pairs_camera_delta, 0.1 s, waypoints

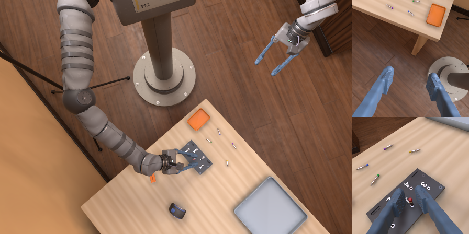R 81 195 990, 79 7 62, 4 99 -16, 18. L 353 -199 847, -25 47 85, -81 -59 9, 60. Camera 1053, 0 -15 -99

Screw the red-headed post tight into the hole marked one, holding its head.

R: position x=+0 y=-1 z=+0 rotation rx=+0.1 ry=-0.2 rz=-2.0 grip=-18 | L: position x=+0 y=+1 z=+0 rotation rx=+0.0 ry=+0.0 rz=+0.2 grip=+1
